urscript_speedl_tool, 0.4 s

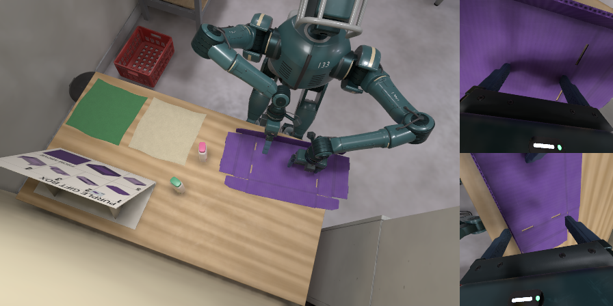R 200 980 416, -9 91 -41, -20 -42 -89, 110. L 358 1048 330, -1 100 -3, 98 0 -21, 101. Base. Camera 1883, 5 94 35, 100 -5 0

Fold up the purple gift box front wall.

speedl(in_tool([0.000, 0.025, 0.026, 0.00, 0.00, 0.00]), a=5) # right
rq_move(0) # right
speedl(in_tool([0.000, 0.000, 0.000, 0.00, 0.00, 0.00]), a=5) # left
rq_move(20) # left
set_base([0.000, 0.000, 0.000])
